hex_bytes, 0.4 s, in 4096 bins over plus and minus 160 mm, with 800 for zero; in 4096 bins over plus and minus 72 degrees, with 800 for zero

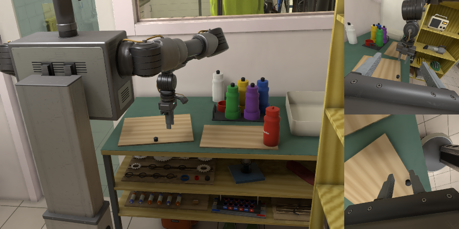R -58 731 1499, 0 100 0, -28 0 -96, 37. L -294 551 1549, 98 18 -6, -6 0 -100, 96. Base. Camera 830, -3 41 91, 100 7 0

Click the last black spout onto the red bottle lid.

50F81E8D37FC7FB598AB080080080080080080021B800800800
